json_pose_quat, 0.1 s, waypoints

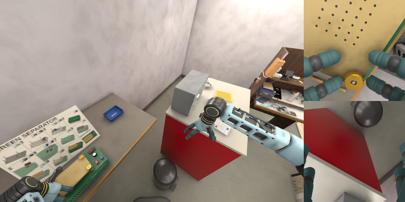R 418 -257 255, 0 0 -100, 0 100 0, 112, tips 19 -66 131, 19 66 131, -19 66 131, -19 -66 131. L 194 446 93, 9 -2 -100, -17 -99 1, 29, tips 19 22 109, 19 -22 109, -19 -22 109, -19 22 109. Base. Head 0 43. Camera 135 0 775, 73 0 -68, 0 -100 0
{"right": {"position": [0.418, -0.257, 0.255], "rotation": [0.000, 0.001, -1.000, 0.000], "gripper": 0.112, "thumb": [0.019, -0.066, 0.131], "index": [0.019, 0.066, 0.131], "middle": [-0.019, 0.066, 0.131], "ring": [-0.019, -0.066, 0.131]}, "left": {"position": [0.194, 0.446, 0.093], "rotation": [0.007, 0.995, -0.084, 0.045], "gripper": 0.029, "thumb": [0.019, 0.022, 0.109], "index": [0.019, -0.022, 0.109], "middle": [-0.019, -0.022, 0.109], "ring": [-0.019, 0.022, 0.109]}, "base": [0.000, 0.000, 0.000], "head": [0.000, 0.751]}

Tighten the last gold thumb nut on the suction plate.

{"right": {"rotation": [0.002, 0.001, -1.000, 0.000]}, "left": {"position": [0.191, 0.461, 0.093], "rotation": [-0.013, 0.948, 0.314, 0.042], "gripper": 0.028, "middle": [-0.019, -0.023, 0.109], "ring": [-0.019, 0.023, 0.109]}, "base": [0.000, 0.000, -0.001], "head": [-0.004, 0.748]}
